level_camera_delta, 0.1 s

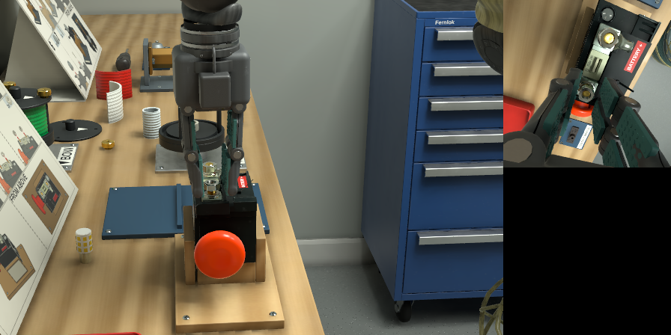R -43 371 890, 1 100 -1, 99 0 15, 25. Camera 525, 0 38 93, 100 0 0

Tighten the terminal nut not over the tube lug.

R499500501500445501500
